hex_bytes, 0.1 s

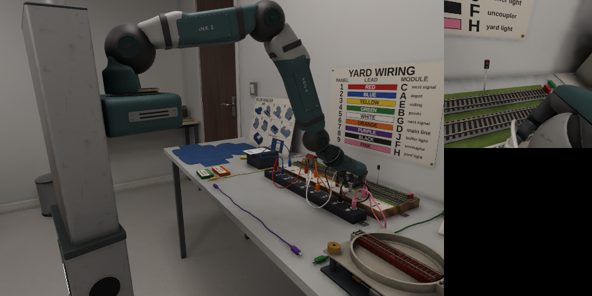R 411 360 865, 16 88 45, 94 1 -34, 0, tips 16 37 124, 16 59 125, 6 44 66. Base. Camera 417, -1 24 97, 100 4 0

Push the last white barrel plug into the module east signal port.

7FA80280C7EB80A7D5FFF80C84D7D980C7B27D9800800800800800800
